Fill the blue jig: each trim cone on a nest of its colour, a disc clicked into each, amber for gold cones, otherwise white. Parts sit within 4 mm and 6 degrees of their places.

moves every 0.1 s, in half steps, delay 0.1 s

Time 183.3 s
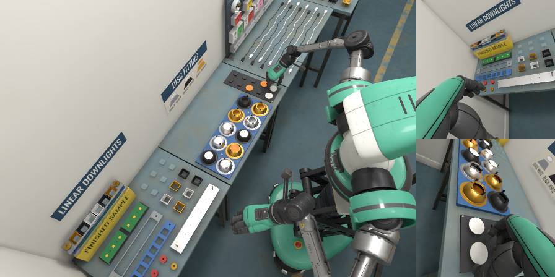C560 R568821515499600500413499451029t515517624i515578625m507544574r490540566l478539560e641725488 L522732309499600501600501499096t515512623i521394624m504394625r487393622l472396602e578733246

R500514500e502518500
R500506500e504510498
Re500502500
R500500498
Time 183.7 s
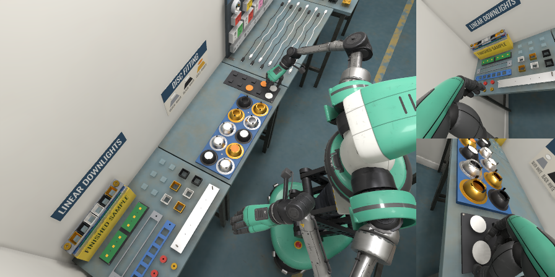C560 R568824516498600499412498452029t515517624i515578625m507544574r490540566l478539560e641728488 L523732309499600501600501499096t515512623i521394624m504394625r487393622l472396602e579733246

Rt500503500i500498500
Rt500506500i500495500
hold
Rt500504500i500496500
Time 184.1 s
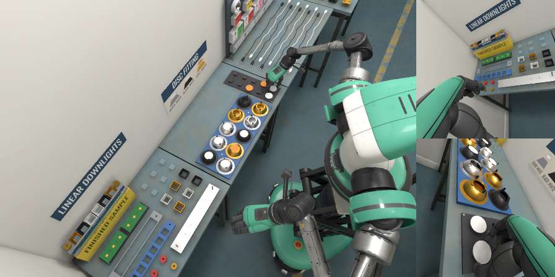C560 R568824515498600499412498452024t515520624i515575625m507544574r490540566l478539560e641728488 L522732309499600501600501499096t515512623i521394624m504394625r487393622l472396602e578733246

Rt500501500i500499500
Ri500498500m500500498r500500499l501500499
R500496500t500502500r500500498l501500498
R500480500m500500498
R498458498i500497500
R491438484m500500499r500501499l500500499
